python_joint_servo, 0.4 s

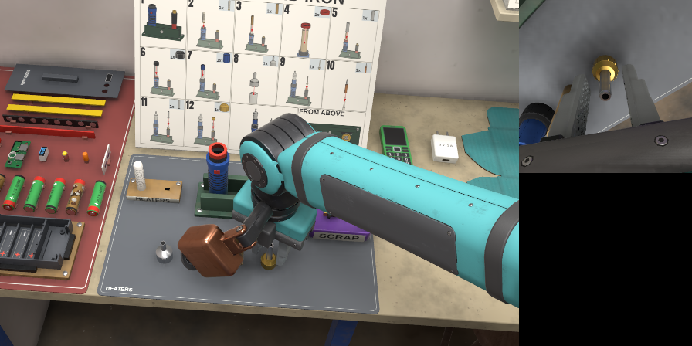R joints -3 2 112 0 66 -111, 647 34 38, -1 0 -100, -91 -41 0, 32. Camera 291 373 814, 49 -42 -77, -60 -80 5
arm.servo_j([-0.057, 0.039, 1.961, 0.005, 1.144, -1.939])
arm.gripper.move(0.032)

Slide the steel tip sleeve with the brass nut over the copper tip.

arm.servo_j([-0.057, 0.041, 1.959, 0.005, 1.146, -1.939])
arm.gripper.move(0.000)
